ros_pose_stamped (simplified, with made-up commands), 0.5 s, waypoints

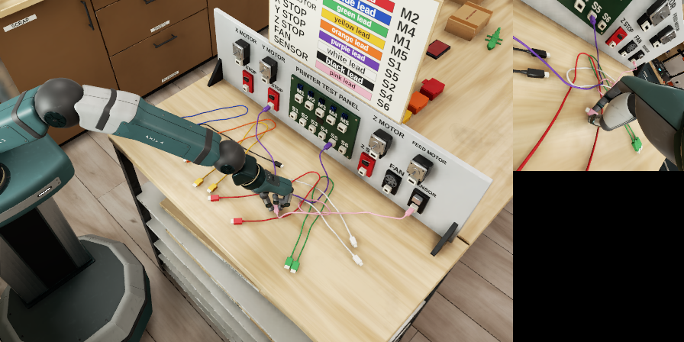R 568 521 17, 5 -6 -100, 64 77 -1, 0, tips 15 36 124, 16 58 126, 6 44 66. Base. Camera 1023 34 1009, -45 42 -78, 69 73 -1
pose: {position: {x: 0.5680, y: 0.5211, z: 0.0166}, orientation: {x: 0.338, y: 0.940, z: -0.018, w: 0.032}}
gripper: {position: 0.0003}
thumb: {thumb_x: 0.0145, thumb_y: 0.0357, thumb_z: 0.1242}
index: {index_x: 0.0159, index_y: 0.0583, index_z: 0.1258}
middle: {middle_x: 0.0063, middle_y: 0.0438, middle_z: 0.0661}
base: {forward: 0.0000, left: 0.0000, turn_left: 0.000}

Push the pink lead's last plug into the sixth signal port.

pose: {position: {x: 0.5519, y: 0.5219, z: 0.0138}, orientation: {x: 0.485, y: 0.870, z: 0.047, w: -0.078}}
gripper: {position: 0.0000}
thumb: {thumb_x: 0.0161, thumb_y: 0.0415, thumb_z: 0.1227}
index: {index_x: 0.0168, index_y: 0.0524, index_z: 0.1240}
middle: {middle_x: 0.0062, middle_y: 0.0437, middle_z: 0.0658}
